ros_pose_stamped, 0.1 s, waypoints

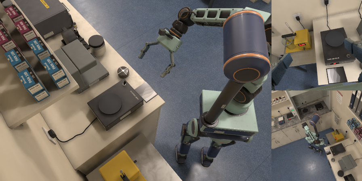R 72 461 370, -58 51 -63, 65 76 2, 138. Camera -539 438 1203, 49 8 -87, 12 -99 -2
pose: {position: {x: 0.0716, y: 0.4611, z: 0.3699}, orientation: {x: -0.309, y: -0.849, z: -0.158, w: 0.398}}
gripper: {position: 0.1380}

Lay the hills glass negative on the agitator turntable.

pose: {position: {x: 0.0793, y: 0.4632, z: 0.3407}, orientation: {x: -0.306, y: -0.848, z: -0.162, w: 0.401}}
